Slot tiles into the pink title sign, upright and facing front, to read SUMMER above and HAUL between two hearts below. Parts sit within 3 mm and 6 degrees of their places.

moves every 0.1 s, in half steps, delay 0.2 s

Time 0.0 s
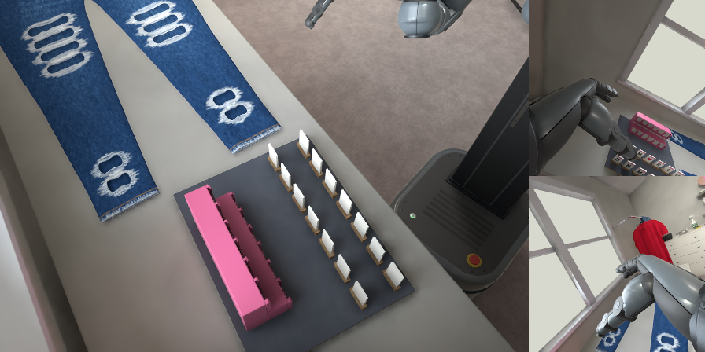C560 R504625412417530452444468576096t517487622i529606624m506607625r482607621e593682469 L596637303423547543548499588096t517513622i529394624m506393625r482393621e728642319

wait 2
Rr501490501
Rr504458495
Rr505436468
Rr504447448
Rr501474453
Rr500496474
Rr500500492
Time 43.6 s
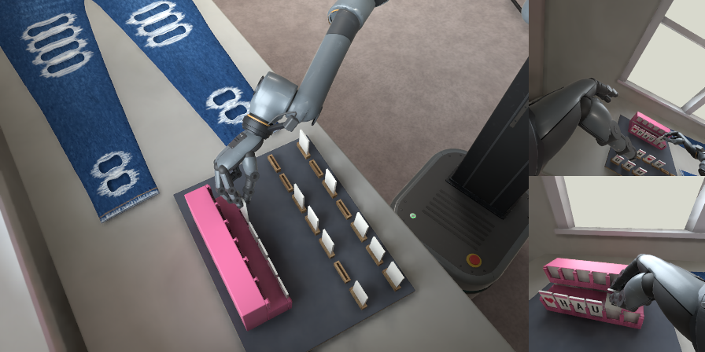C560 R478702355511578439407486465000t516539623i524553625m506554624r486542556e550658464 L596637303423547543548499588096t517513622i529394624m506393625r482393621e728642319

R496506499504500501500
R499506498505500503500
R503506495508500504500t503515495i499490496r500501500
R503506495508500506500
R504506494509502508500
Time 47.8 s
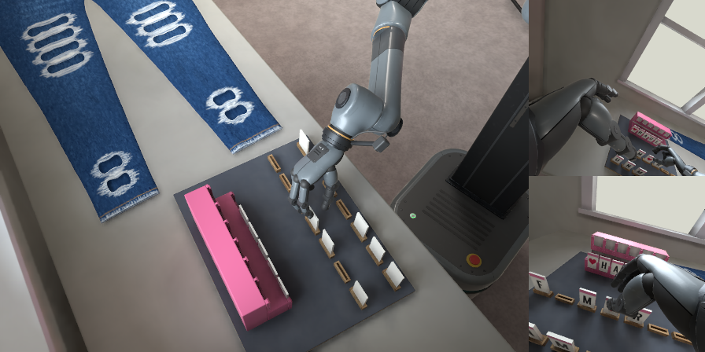C560 R516708353505589455409485460022t517527624i525566624m506566624r487541567e569672469 L596637303423547543548499588096t517513622i529394624m506393625r482393621e728642319

R497532499t500506500m500495500
R498532501t500505500i500496500m500495500
R500524500t500505500i500496500m500495500e501502497
R502514499t500505500i500496500m500495500
Rt500505500i500496500m500495500
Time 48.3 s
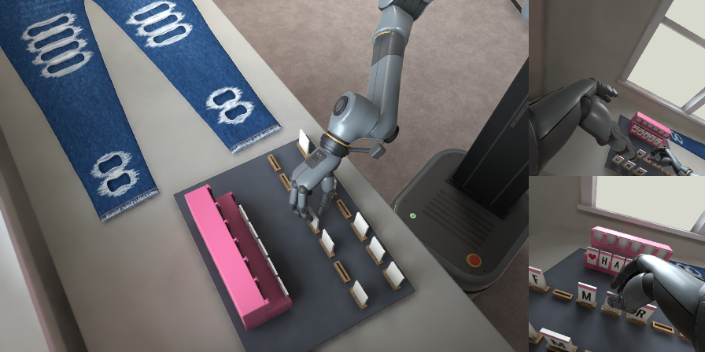C560 R516715353505589455409486460009t517535624i525561624m506559625r487541567e571674467 L596637303423547543548499588096t517513622i529394624m506393625r482393621e728642319

Rt500505500i500496500m500495500
Rt500500499i500496500m500500499
Rt500500499i500495500m500500499
R500494500t500506498i500499499m500497498
R498482501t501513497i500498499m500494498r500500498
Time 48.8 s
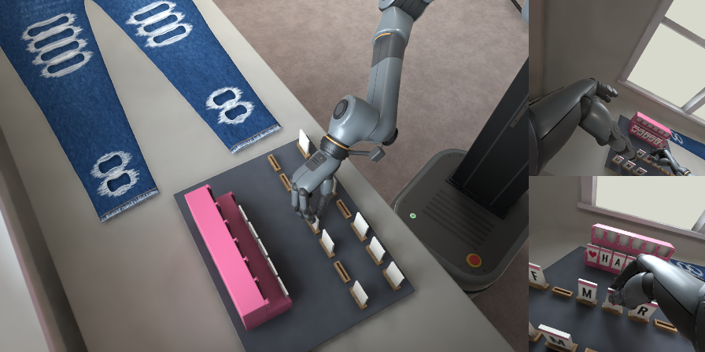C560 R516716353505589455409485460002t517537624i524555625m506556625r487541567e571674467 L596637303423547543548499588096t517513622i529394624m506393625r482393621e728642319

R487468504t502518494i500496497m500492497r500500497
R471460507t502517494i499493497m500491496
R448452515495500497500r500500497
R427452521492500496500r500500497
R413454524490500495500
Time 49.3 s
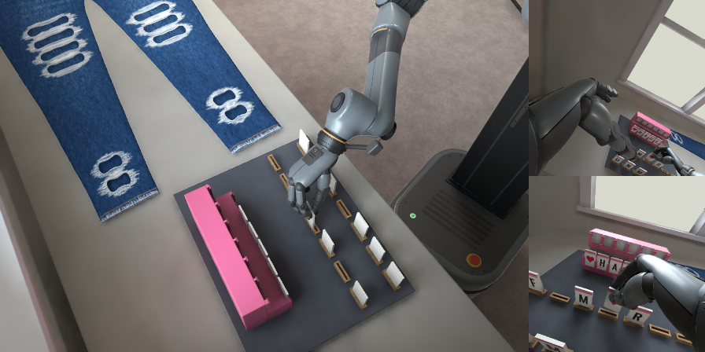C560 R512709354505589455409485460000t517541624i524557624m506555625r487541564e566670469 L596637303423547543548499588096t517513622i529394624m506393625r482393621e728642319

R409456525487500494500r500500497
R407460526486500494500e453450511
R409466525488500495500
R413478524491500497500r500501497
R421488523491500497500
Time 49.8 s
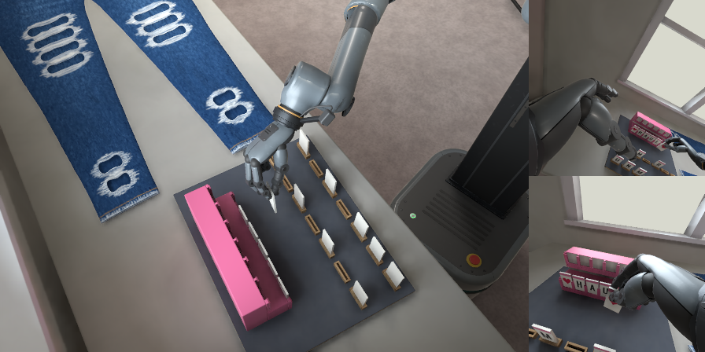C560 R488698360510583446409486462000t517541624i524557624m506555625r487541560e554658472 L596637303423547543548499588096t517513622i529394624m506393625r482393621e728642319

R440504517
R462514512
R483516506t501514495r500501499
R494512502
R500508500
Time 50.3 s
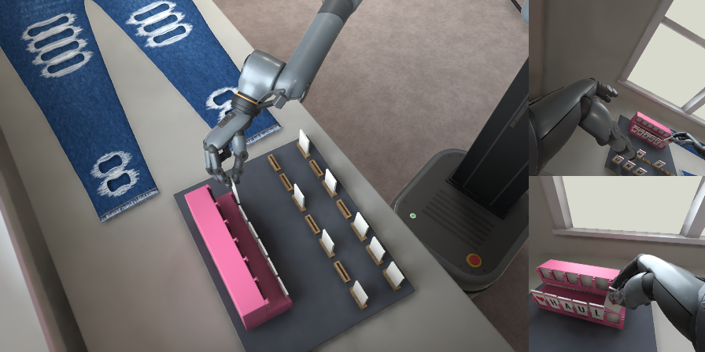C560 R472697364512580441409486462000t517541624i524557624m506555625r487542557e548652469 L596637303423547543548499588096t517513622i529394624m506393625r482393621e728642319

hold
hold
hold
hold
R502502499499498503500
R504506501499492504500
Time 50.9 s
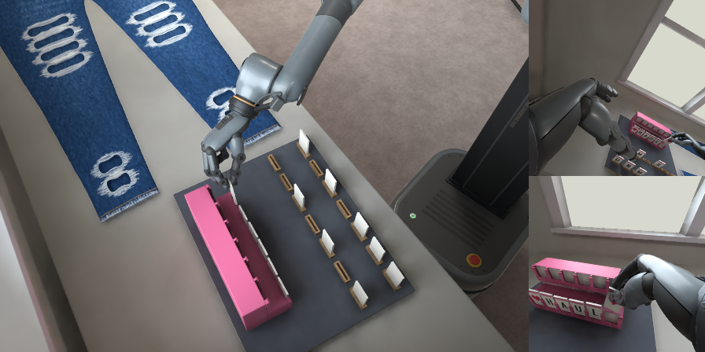C560 R472699364512580442409486462000t517540624i524557624m506554625r486543556e548652469 L596637303423547543548499588096t517513622i529394624m506393625r482393621e728642319

R505508503501490508500
R505508503501488508500
R507510502500490506500
R503508501501494504500
R502510499501498502500
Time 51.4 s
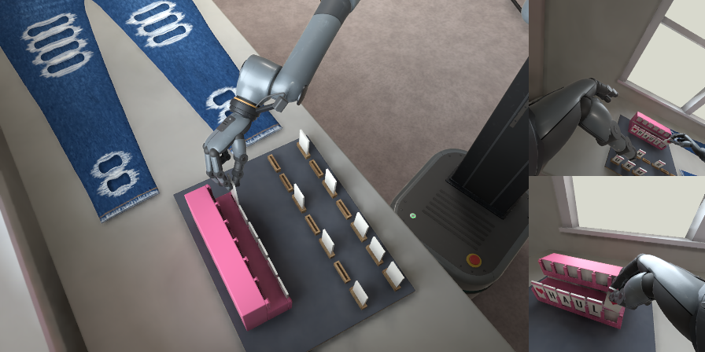C560 R473701365512581442413480455000t517540624i524557624m506554625r486543556e547650470 L596637303423547543548499588096t517513622i529394624m506393625r482393621e728642319

R496506499
R494506502
R496504499503500501500
R499506498505500503500
R501508497508500504500
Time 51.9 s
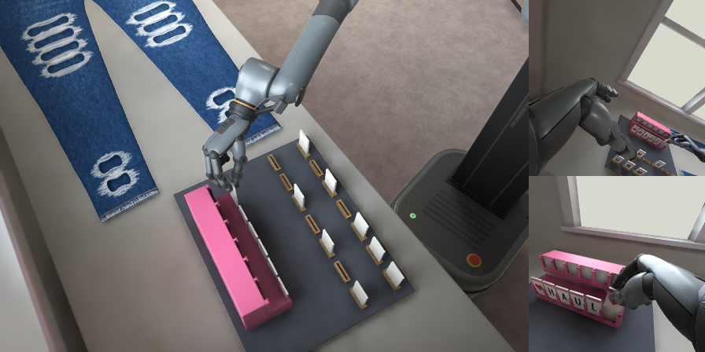C560 R473703365511582443414480454000t517540624i524557624m506554624r486543556e547650469 L596637303423547543548499588096t517513622i529394624m506393625r482393621e728642319

R503506495510500505500
R504506494508500506500
R504506492506502506500
R504508494507502508500
R504506494507502508500
